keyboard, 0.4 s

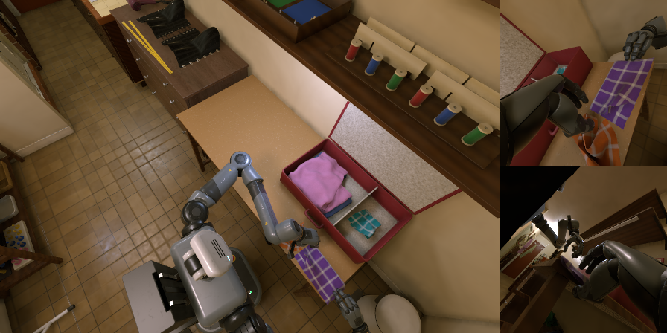R 391 1225 1, -43 34 84, -16 -94 30, 36, tips 17 20 124, 26 73 124, 6 73 124, -13 40 66. L 249 1105 201, -2 100 -1, -100 -2 -4, 34, tips 17 -21 123, 26 -72 125, 6 -72 125, -13 -40 66. Base. Camera 1218, 0 88 47, 100 0 0

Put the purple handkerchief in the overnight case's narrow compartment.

R> a2 r17 w3 L> x1
